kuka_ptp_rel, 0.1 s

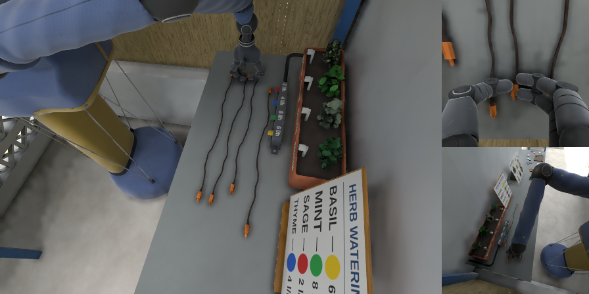R joints 106 4 -124 94 -56 13 11, 741 107 7, 0 -1 -100, -98 21 -1, 6, tips 0 -16 158, 15 10 160, -15 13 160. Torso joints 668. Base. Camera 770 -655 785, -13 46 -88, 99 9 -10

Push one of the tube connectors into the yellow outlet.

PTP_REL {A1 0.31, A2 0.15, A3 0.17, A4 0.34, A5 -0.12, A6 -0.10, A7 0.16}
GRIP(0.0)
SET_thumb({thumb_x 0.0, thumb_y 1.3, thumb_z -0.9})
